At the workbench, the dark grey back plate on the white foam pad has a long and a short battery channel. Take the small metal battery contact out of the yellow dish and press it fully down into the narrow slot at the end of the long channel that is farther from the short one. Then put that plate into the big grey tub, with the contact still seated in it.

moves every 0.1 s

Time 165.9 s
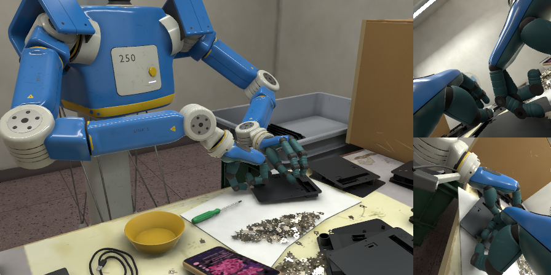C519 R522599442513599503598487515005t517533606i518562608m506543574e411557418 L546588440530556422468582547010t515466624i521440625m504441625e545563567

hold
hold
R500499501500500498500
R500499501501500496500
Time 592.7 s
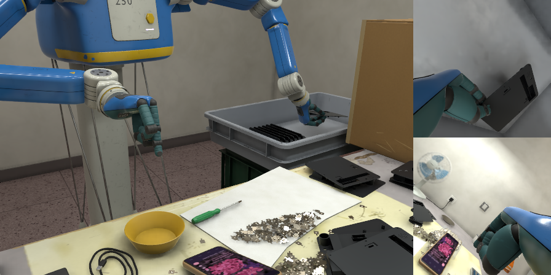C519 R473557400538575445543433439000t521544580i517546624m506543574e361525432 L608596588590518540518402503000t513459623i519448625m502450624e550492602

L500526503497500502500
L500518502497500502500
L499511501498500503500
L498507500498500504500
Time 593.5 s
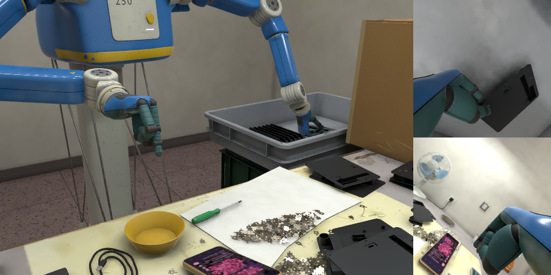C519 R473557400538575445543433439000t521544580i517546624m506543574e361525432 L608609589587530539528405511000t513459623i519448625m502450624e549498600

L499505500497500506500
L499504500497500505500
L499502500
L499500500499499501500
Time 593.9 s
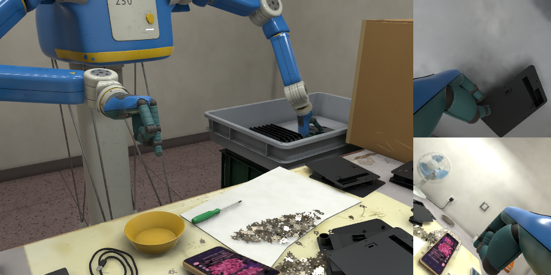C519 R473557400538575445543433439000t521544580i517546624m506543574e361525432 L608611589585537538534407514000t513459623i519448625m502449625e550498599

hold
hold
hold
hold
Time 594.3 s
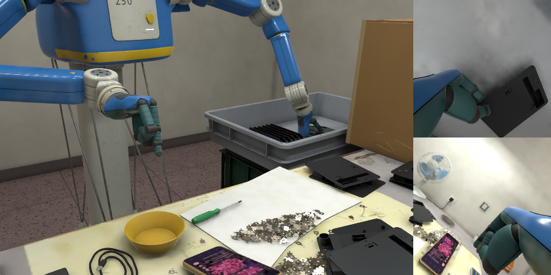C519 R473557400538575445543433439000t521544580i517546624m506543574e361525432 L608611589584537538535407514000t513459623i519448625m502449625e550498599

hold
hold
hold
hold
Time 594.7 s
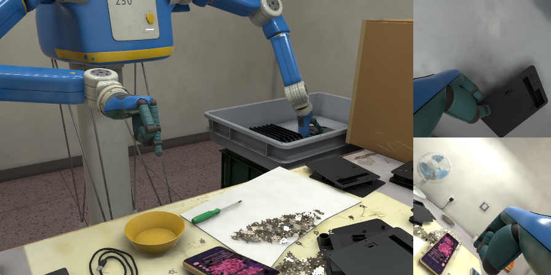C519 R473557400538575445543433439000t521544580i517546624m506543574e361525432 L608611589584537538535407514000t513459623i519448625m502449625e550498599

hold
hold
hold
hold
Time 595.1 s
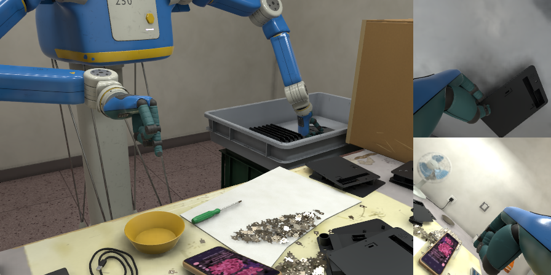C519 R473557400538575445543433439000t521544580i517546624m506543574e361525432 L608611589584537538535407514000t513459623i519448625m502449625e550498599

hold
hold
hold
hold
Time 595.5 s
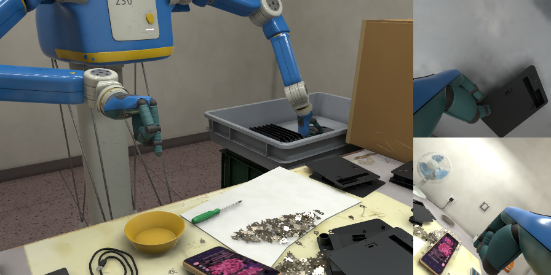C519 R473557400538575445543433439000t521544580i517546624m506543574e361525432 L608611589584537538535407514000t513459623i519448625m502449625e550498599

hold
hold
hold
hold
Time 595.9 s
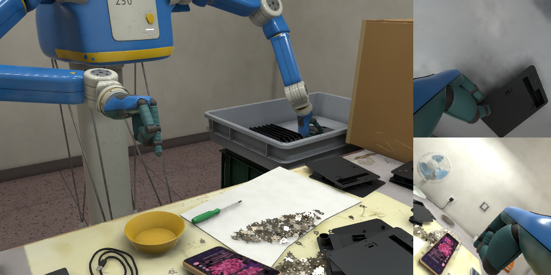C519 R473557400538575445543433439000t521544580i517546624m506543574e361525432 L608611589584537538535407514000t513459623i519448625m502449625e550498599

hold
hold
hold
hold
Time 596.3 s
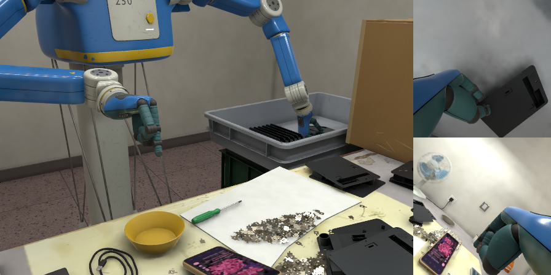C519 R473557400538575445543433439000t521544580i517546624m506543574e361525432 L608611589584537538535407514000t513459623i519448625m502449625e550498599

hold
hold
hold
hold
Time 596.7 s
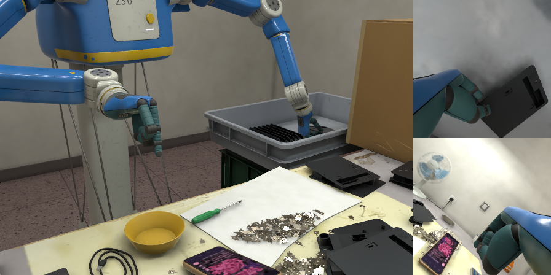C519 R473557400538575445543433439000t521544580i517546624m506543574e361525432 L608611589584537538535407514000t513459623i519448625m502449625e550498599

hold
hold
hold
hold
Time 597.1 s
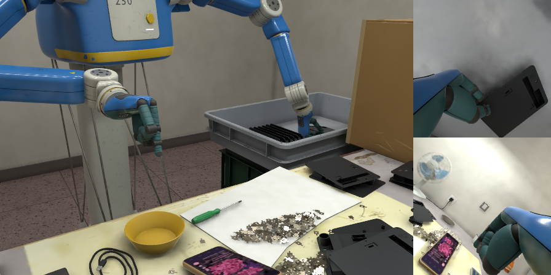C519 R473557400538575445543433439000t521544580i517546624m506543574e361525432 L608611589584537538535407514000t513459623i519448625m502449625e550498599

hold
L499498501498500504500t501482492i501511495m502509495
L499497501497500507500t500497499i500502499m501502499
L500497501496500508500t500502500i499498500m500498500
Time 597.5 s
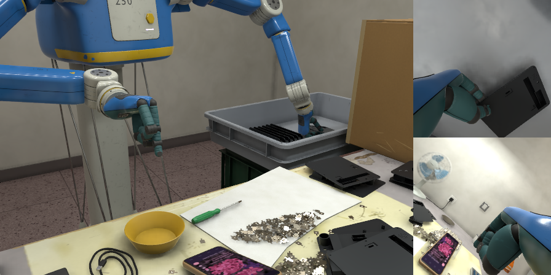C519 R473557400538575445543433439000t521544580i517546624m506543574e361525432 L608611589583542537539409516000t513460623i520447625m502449625e550497599

L499498500496500509500t500503500i499496500m500496500
L500497500496500509500t500507500i500492500m499491500
L500497500495500509500t501514500i501486500m500486499
L500498501496500508500t502510501i502489500m501489500
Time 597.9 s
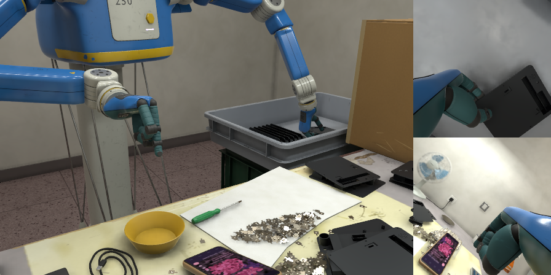C519 R474557400538575445543433439000t521544580i517546624m506543574e361525432 L608612589576554535550416521014t513467624i519438625m502439625e551494598

L500498501496500508500i502495500m502494500
L500500501496500509500
L501500500495500509500
L500501500495500508500t500499500e501504497
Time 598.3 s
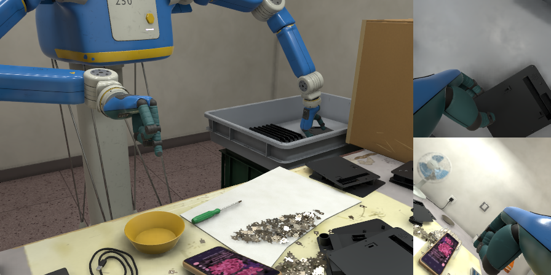C519 R473557400538575445543433439000t521544580i517546624m506543574e361525432 L608612589569565531560424526025t515473624i521433625m503433625e551494598

L499501501496500508500m501500500
L500501501496500508500
L499501500496500508500
L496500497497500505500
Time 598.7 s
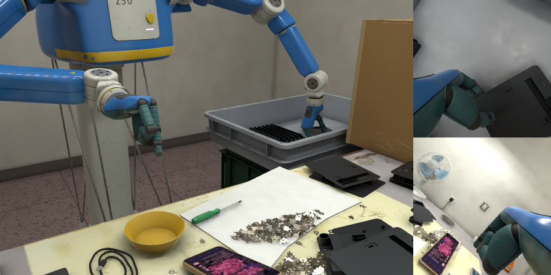C519 R473557400538575445543433439000t521544580i517546624m506543574e361525432 L608614589561574527568433530024t515473624i521433625m504433625e551496598

L493499494
L492498493499500501500
L492498493
L492498494
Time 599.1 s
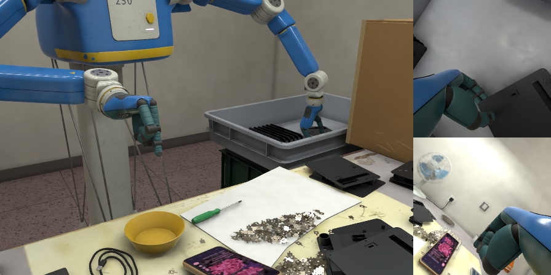C519 R473557400538575445543433439000t521544580i517546624m506543574e361525432 L606614587559576526570435531024t515472624i521433625m504433625e551496598

L492498494
L492498494500500501500
L493498494
L495498496
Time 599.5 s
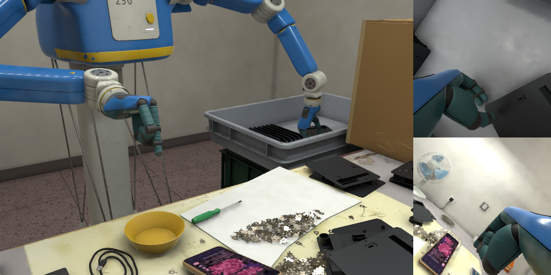C519 R473557400538575445543433439000t521544580i517546624m506543574e361525432 L603614585559577526570436531024t515472624i521433625m504433625e551495598

L497498498
hold
hold
hold
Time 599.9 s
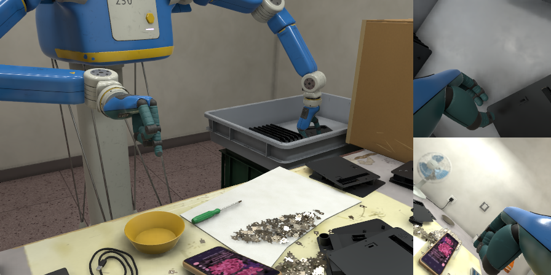C519 R473557400538575445543433439000t521544580i517546624m506543574e361525432 L602614584559577526570436531024t515472624i521433625m504433625e551495598

hold
hold
hold
hold
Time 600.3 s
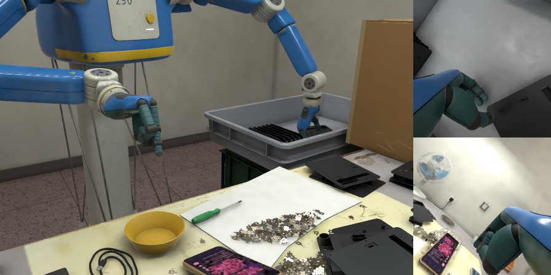C519 R473557400538575445543433439000t521544580i517546624m506543574e361525432 L602614584559577526570436531024t515472624i521433625m504433625e551495598

hold
hold
hold
hold
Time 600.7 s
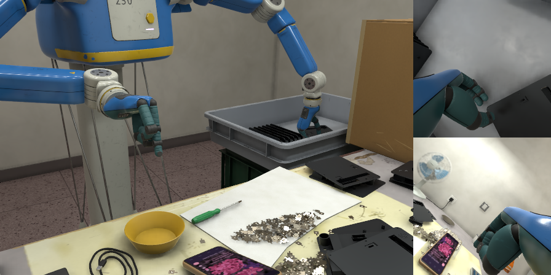C519 R473557400538575445543433439000t521544580i517546624m506543574e361525432 L602614584559577526570436531024t515472624i521433625m504433625e551495598

hold
hold
hold
hold
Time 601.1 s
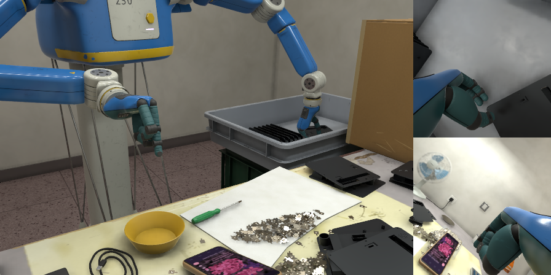C519 R473557400538575445543433439000t521544580i517546624m506543574e361525432 L602614584559577526570436531024t515472624i521433625m504433625e551495598

hold
hold
hold
hold
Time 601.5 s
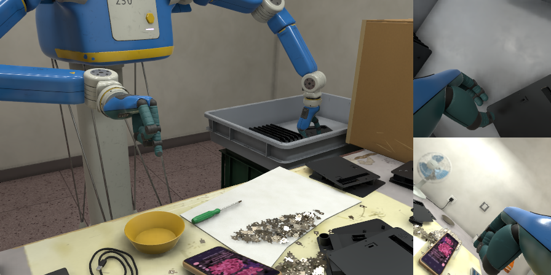C519 R473557400538575445543433439000t521544580i517546624m506543574e361525432 L602614584559577526570436531024t515472624i521433625m504433625e551495598

hold
hold
hold
hold
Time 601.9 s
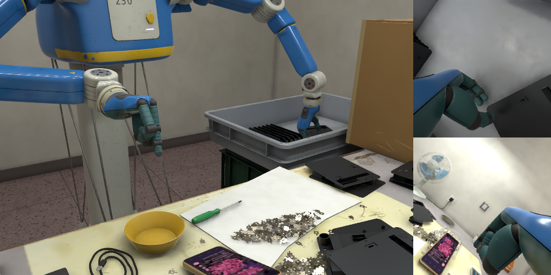C519 R473557400538575445543433439000t521544580i517546624m506543574e361525432 L602614584559577526570436531024t515472624i521433625m504433625e551495598

hold
hold
hold
hold
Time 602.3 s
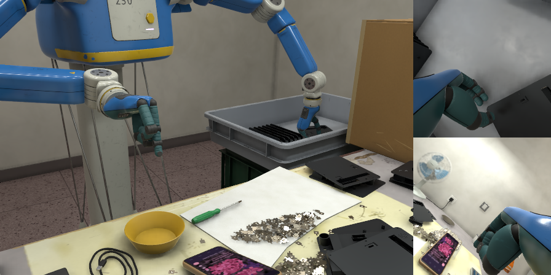C519 R473557400538575445543433439000t521544580i517546624m506543574e361525432 L602614584559577526570436531024t515472624i521433625m504433625e551495598

hold
hold
hold
hold
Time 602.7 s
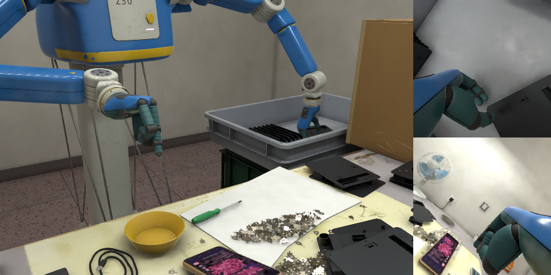C519 R473557400538575445543433439000t521544580i517546624m506543574e361525432 L602614584559577526570436531024t515472624i521433625m504433625e551495598

hold
hold
hold
hold
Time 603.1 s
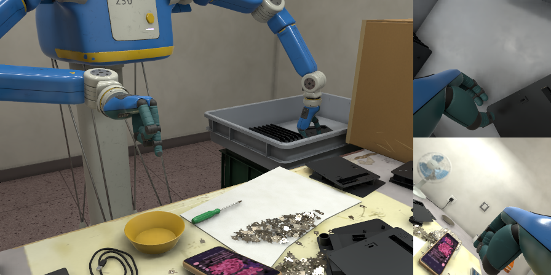C519 R473557400538575445543433439000t521544580i517546624m506543574e361525432 L602614584559577526570436531024t515472624i521433625m504433625e551495598

hold
hold
hold
hold
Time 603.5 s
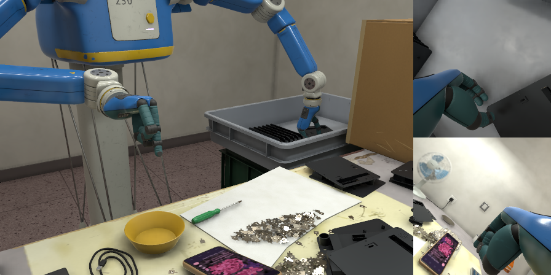C519 R473557400538575445543433439000t521544580i517546624m506543574e361525432 L602614584559577526570436531024t515472624i521433625m504433625e551495598

hold
hold
hold
hold
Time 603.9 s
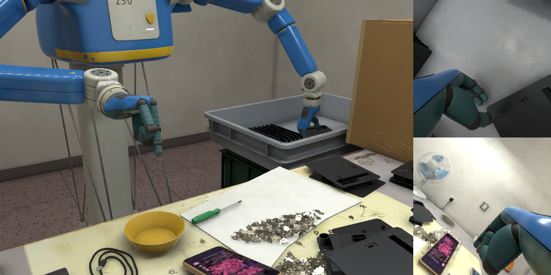C519 R473557400538575445543433439000t521544580i517546624m506543574e361525432 L602614584559577526570436531024t515472624i521433625m504433625e551495598

hold
hold
hold
hold
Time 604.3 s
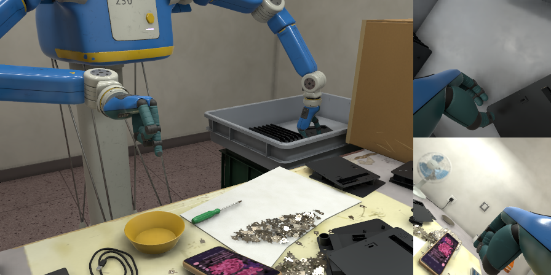C519 R473557400538575445543433439000t521544580i517546624m506543574e361525432 L602614584559577526570436531024t515472624i521433625m504433625e551495598

hold
hold
hold
hold
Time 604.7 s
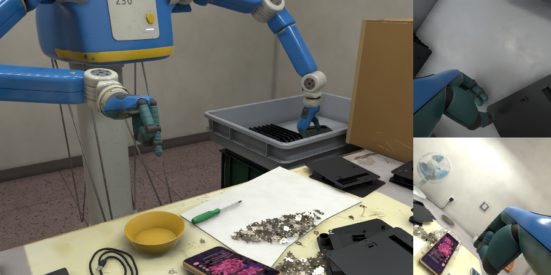C519 R473557400538575445543433439000t521544580i517546624m506543574e361525432 L602614584559577526570436531024t515472624i521433625m504433625e551495598

hold
hold
hold
hold
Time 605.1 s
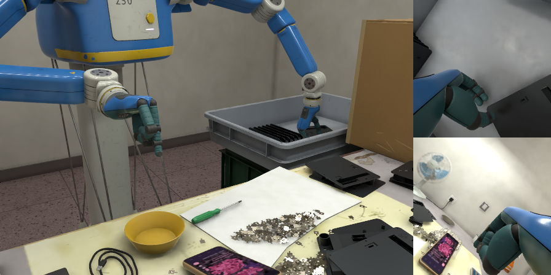C519 R473557400538575445543433439000t521544580i517546624m506543574e361525432 L602614584559577526570436531024t515472624i521433625m504433625e551495598

hold
hold
hold
hold
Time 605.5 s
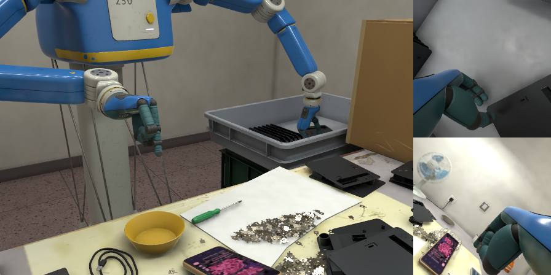C519 R473557400538575445543433439000t521544580i517546624m506543574e361525432 L602614584559577526570436531024t515472624i521433625m504433625e551495598

hold
hold
hold
L499488500t500512500i500489500m500489500
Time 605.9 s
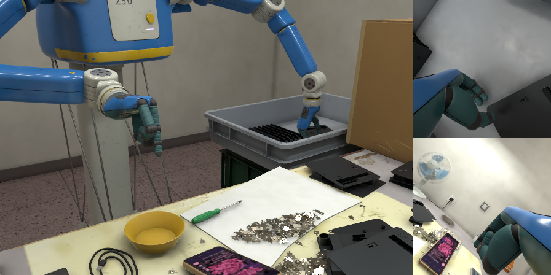C519 R473557400538575445543433439000t521544580i517546624m506543574e361525432 L602614584559577526570436531024t515472624i521433625m504433625e551495598

L499477500t500523500i500477501m500479501
L498465499500500499500t500526500i500475500m500481501e501470508
L497457499m500483500
L496451498501500499500
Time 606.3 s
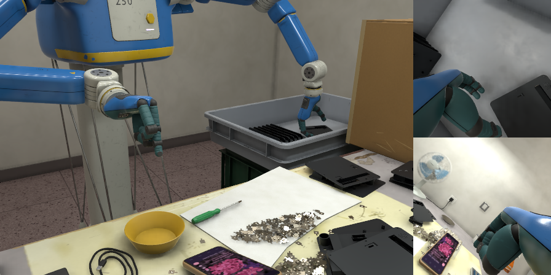C519 R474557400538575445543433439000t521544580i517546624m506543574e361525432 L602602584559576526570435531073t515498625i521408625m504412626e551484602

L494449497501500498500
L491449495501501498500
L490450494501501498500
L488451493501502498500
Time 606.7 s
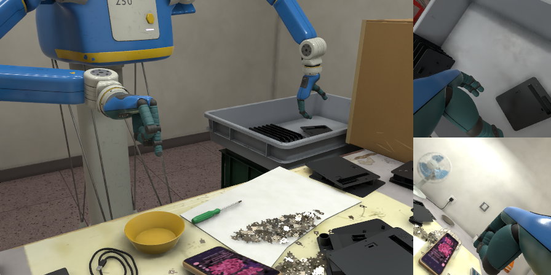C519 R473557400538575445543433439000t521544580i517546624m506543574e361525432 L599582582562574526568433529080t515501625i521406625m504406625e546469609

L487452492501502498500
L486453492501502498500
L487457492501502497500
L490466494
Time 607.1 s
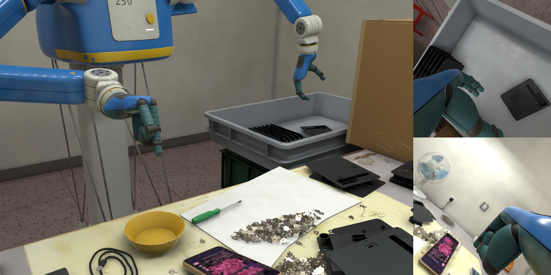C519 R473557400538575445543433439000t521544580i517546624m506543574e361525432 L594564579565572525567430526080t515501625i521406625m504406625e539458615

L493476496
L496487498500500500500
hold
hold
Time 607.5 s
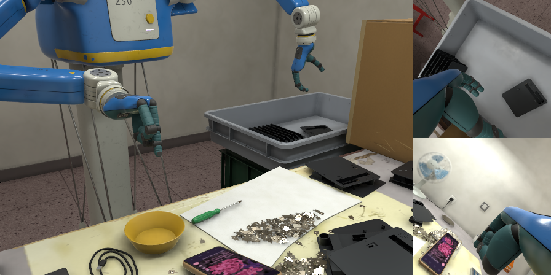C519 R473557400538575445543433439000t521544580i517546624m506543574e361525432 L593557578566571525566430526080t515501625i521406625m504406625e536455616

hold
hold
hold
hold
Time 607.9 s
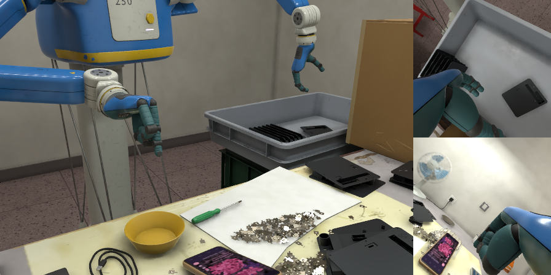C519 R473557400538575445543433439000t521544580i517546624m506543574e361525432 L593557578566571525566430526080t515501625i521406625m504406625e536455616

hold
hold
hold
hold
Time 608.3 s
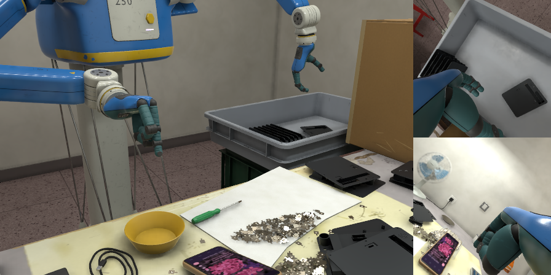C519 R473557400538575445543433439000t521544580i517546624m506543574e361525432 L593558578566571525566430526080t515501625i521406625m504406625e536455616

hold
hold
hold
Rt500500501i499504501
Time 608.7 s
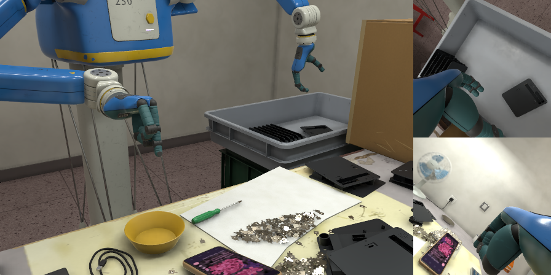C519 R473557400538575445543433439000t521544580i517546624m506543574e361525432 L593558578566571525566430526080t515501625i521406625m504406625e536455616

Rt500500514i498517504m500500510
Rt497485536i500537505m499511531
Rt495457542i502545502m498540547
Rt495446527i503542497m498553539
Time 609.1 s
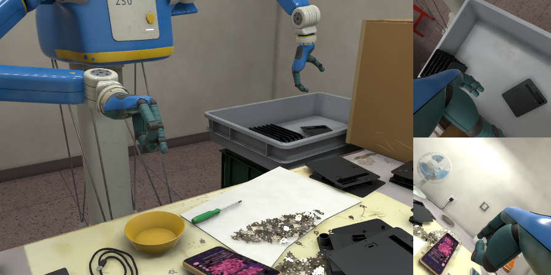C519 R473557400538575445543433439022t518530616i517579629m505555608e361525432 L593558578566571525566430526080t515501625i521406625m504406625e536455616

Rt498463508m499546518
Rt499481498i503514497m500526502
Rt500492498m500514499
hold
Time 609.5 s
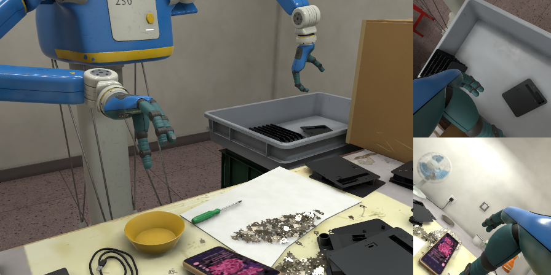C519 R473557400538575445543433439096t515490624i521604624m504603625e361525432 L593558578566571525566430526080t515501625i521406625m504406625e536455616

hold
hold
hold
hold
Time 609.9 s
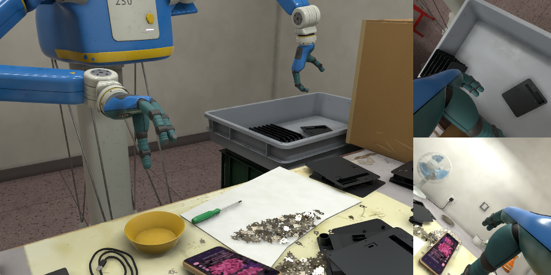C519 R473557400538575445543433439096t515488623i521606624m504606625e361525432 L593558578566571525566430526080t515501625i521406625m504406625e536455616

hold
hold
hold
hold
